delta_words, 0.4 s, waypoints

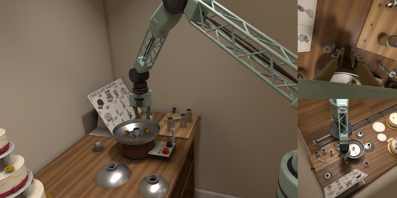R -75 618 1209, 0 100 0, 98 0 -19, 25. Camera 665, -2 33 94, 100 7 0

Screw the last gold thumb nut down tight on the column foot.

R left 1 up 164 near 2 ccw 2 close 11
